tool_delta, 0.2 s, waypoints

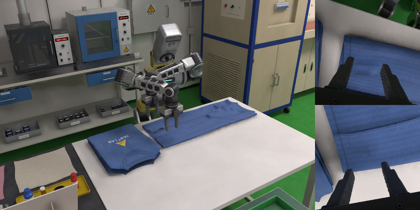R 48 763 1320, 0 100 0, 85 0 52, 48. L -54 763 1487, 0 100 0, 84 0 54, 48. Base. Camera 854, -1 43 90, 100 3 0

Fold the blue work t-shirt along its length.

R500500500 L501500500 B522499468
